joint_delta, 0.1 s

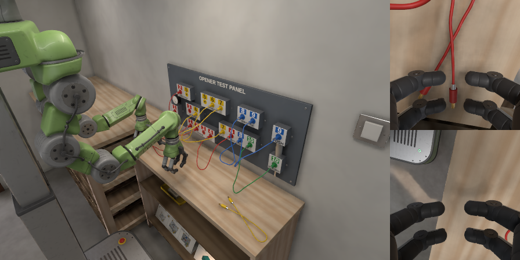R joints -1 -29 53 83 128 137 114, 405 -191 99, 0 0 -100, 96 27 0, 21, tips 18 -18 131, 18 18 131, -18 19 131, -18 -18 131. L joints 2 -4 27 77 137 124 147, 471 214 32, -1 0 -100, -98 -22 1, 20, tips 19 18 131, 18 -18 130, -18 -18 130, -18 19 130. Torso joints 773. Base. Camera -50 -914 805, 54 67 -51, 76 -65 -6

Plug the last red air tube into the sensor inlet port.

R500500500500500500500499t500500500i500500500m500500500r500499500 L508504470495532446527499t500500500i500500500m500500500r500501500 B500500500
